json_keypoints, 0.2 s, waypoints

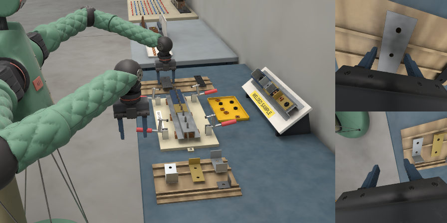R 507 -359 172, 0 -1 -100, 100 0 0, 62. L 700 467 30, 0 0 -100, 100 0 0, 69. Base. Camera 518 -1413 748, 9 90 -43, 99 -12 -4
{"right": {"points": [506.5, -358.0, 291.9, 465.9, -358.8, 171.7, 547.9, -358.8, 172.0]}, "left": {"points": [699.7, 466.7, 149.7, 744.7, 466.6, 29.9, 655.9, 466.4, 29.5]}, "base": [0.0, 0.0, 0.000]}

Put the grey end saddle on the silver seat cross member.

{"right": {"points": [506.6, -358.0, 291.7, 466.0, -358.8, 171.6, 547.9, -358.8, 171.8]}, "left": {"points": [700.3, 466.0, 149.2, 725.2, 465.8, 29.3, 676.3, 465.6, 29.1]}}
